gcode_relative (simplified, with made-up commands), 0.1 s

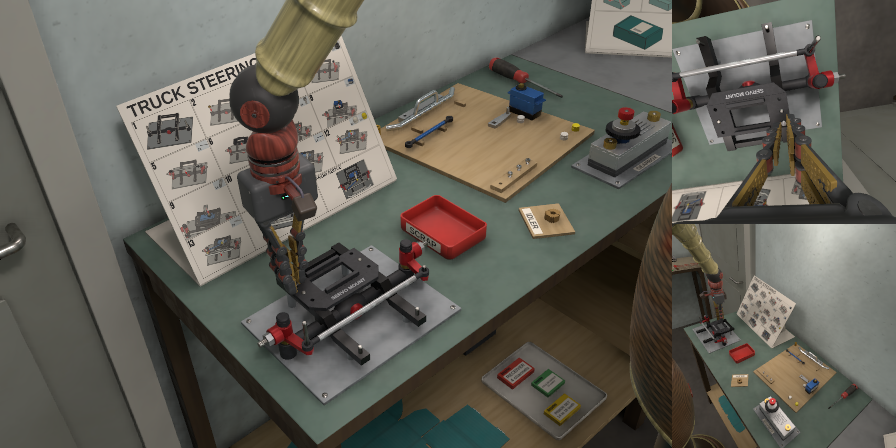R 490 447 958, 0 -1 -100, 4 100 -1, 8. Base. Camera -200 773 1621, 68 -40 -61, -55 -83 -7

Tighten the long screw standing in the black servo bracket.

G91 G1 X0.1 Y-0.3 Z-0.1 A-0.1 B0.1 C-0.5 S12.4
